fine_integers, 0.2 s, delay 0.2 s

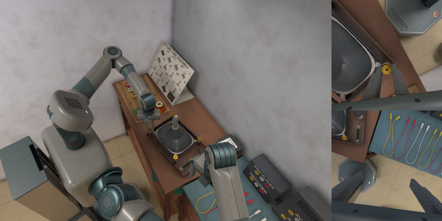R 348 -400 379, 0 0 -100, 0 -100 0, 128. L 458 123 90, 0 0 -100, -83 56 0, 25. Base. Camera 54 -508 1144, 42 50 -76, 78 -63 2
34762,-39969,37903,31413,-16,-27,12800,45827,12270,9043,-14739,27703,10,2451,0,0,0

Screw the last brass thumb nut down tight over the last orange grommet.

34773,-40004,37893,31416,-18,-26,12800,45794,12139,8965,719,31470,48,1482,5,-20,-1
